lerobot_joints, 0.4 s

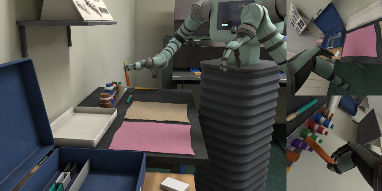R joints -27 55 -15 116 -45 -57 57, 332 -495 149, 47 -84 -28, 88 42 20, 13, tips 13 27 104, 18 52 105, 3 52 105. L joints 20 26 -12 137 79 -148 93, 382 202 258, 0 0 -100, -100 0 0, 81, tips 13 10 103, 18 -89 104, 3 -90 105. Torso joints 401. Base. Camera 1230 736 413, -62 -74 -26, -77 64 0
{"right_j1.pos": -27.2, "right_j2.pos": 55.2, "right_j3.pos": -15.1, "right_j4.pos": 116.3, "right_j5.pos": -44.8, "right_j6.pos": -57.1, "right_j7.pos": 56.8, "right_grip.pos": 16, "right_thumb_x.pos": 13.2, "right_thumb_y.pos": 26.8, "right_thumb_z.pos": 104.0, "right_index_x.pos": 17.8, "right_index_y.pos": 51.9, "right_index_z.pos": 105.0, "right_middle_x.pos": 3.1, "right_middle_y.pos": 52.0, "right_middle_z.pos": 104.9, "left_j1.pos": 20.2, "left_j2.pos": 25.7, "left_j3.pos": -11.9, "left_j4.pos": 137.1, "left_j5.pos": 78.8, "left_j6.pos": -147.8, "left_j7.pos": 92.8, "left_grip.pos": 100, "left_thumb_x.pos": 12.8, "left_thumb_y.pos": 10.3, "left_thumb_z.pos": 103.3, "left_index_x.pos": 17.8, "left_index_y.pos": -89.0, "left_index_z.pos": 104.3, "left_middle_x.pos": 3.4, "left_middle_y.pos": -89.5, "left_middle_z.pos": 105.3, "t1.pos": 401.4, "forward.pos": 0.0, "left.pos": 0.0, "turn_left.pos": 0.0}

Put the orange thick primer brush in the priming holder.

{"right_j1.pos": -26.3, "right_j2.pos": 63.2, "right_j3.pos": -17.0, "right_j4.pos": 107.6, "right_j5.pos": -61.0, "right_j6.pos": -50.4, "right_j7.pos": 62.6, "right_grip.pos": 0, "right_thumb_x.pos": 14.0, "right_thumb_y.pos": 39.6, "right_thumb_z.pos": 99.3, "right_index_x.pos": 17.3, "right_index_y.pos": 43.0, "right_index_z.pos": 102.0, "right_middle_x.pos": 3.3, "right_middle_y.pos": 47.2, "right_middle_z.pos": 103.2, "left_j1.pos": 20.2, "left_j2.pos": 25.7, "left_j3.pos": -11.9, "left_j4.pos": 137.1, "left_j5.pos": 78.8, "left_j6.pos": -147.8, "left_j7.pos": 92.8, "left_grip.pos": 100, "left_thumb_x.pos": 12.8, "left_thumb_y.pos": 10.3, "left_thumb_z.pos": 103.3, "left_index_x.pos": 17.8, "left_index_y.pos": -89.0, "left_index_z.pos": 104.3, "left_middle_x.pos": 3.4, "left_middle_y.pos": -89.5, "left_middle_z.pos": 105.3, "t1.pos": 401.3, "forward.pos": 0.3, "left.pos": 0.0, "turn_left.pos": 0.0}
